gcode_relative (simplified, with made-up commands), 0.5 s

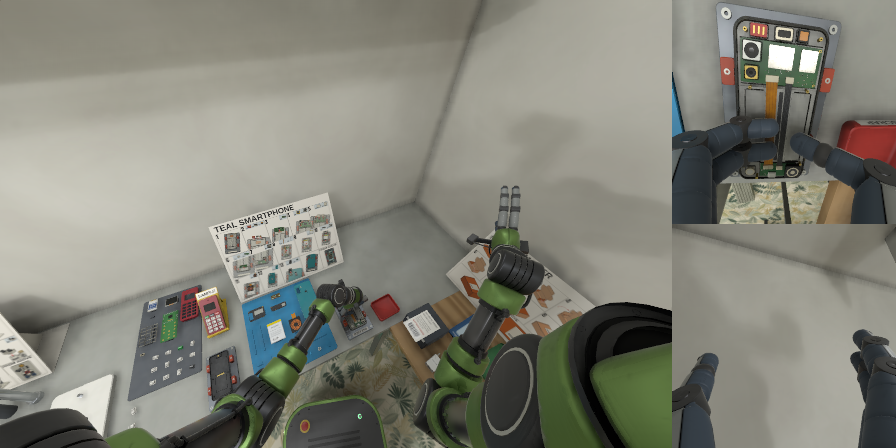R 500 -539 1274, 87 -46 20, -3 34 94, 126, tips 0 -75 146, 12 74 147, -12 74 147. L 469 -131 794, 4 -11 -99, 30 -95 11, 10, tips 0 14 129, 12 -13 131, -12 -13 131. Base. Camera 112 -13 1707, 67 -9 -73, -13 -99 0

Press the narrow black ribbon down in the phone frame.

T1 G91 G1 X-0.3 Y0.5 Z0.3
T2 G91 G1 X-3.3 Y9.5 Z-6.4 A14.5 B4.7 C0.5 S10.0
